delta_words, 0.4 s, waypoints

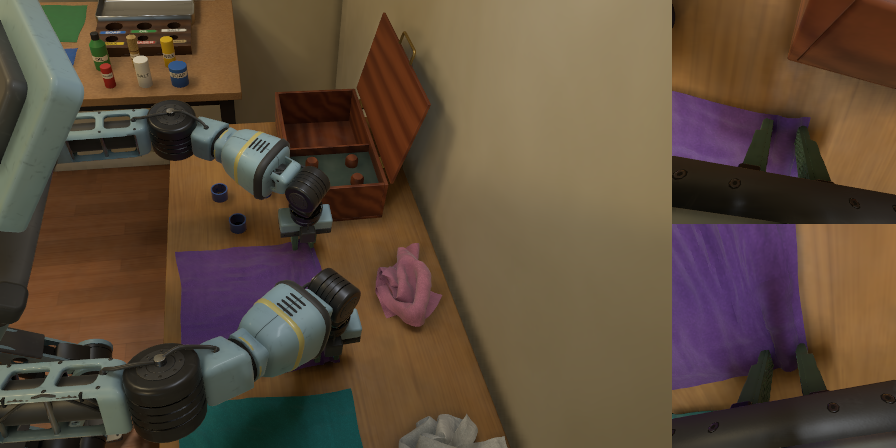R 48 945 499, 0 100 0, 98 0 21, 26. L -10 944 778, -3 99 13, 98 0 20, 26. Base. Camera 959, 5 74 67, 100 -7 0

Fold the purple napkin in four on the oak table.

R down 3 near 1 tipaway 0 close 6 L down 3 close 6 B500500500
